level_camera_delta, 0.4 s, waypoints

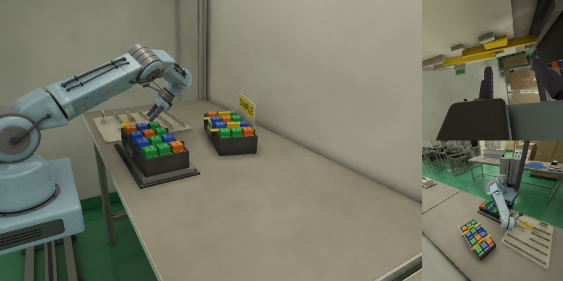R -253 366 1191, -66 72 -21, 30 0 -95, 62. Base. Camera 441, 0 38 93, 100 -1 0

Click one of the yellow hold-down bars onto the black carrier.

R497531522498501505500 B500500500
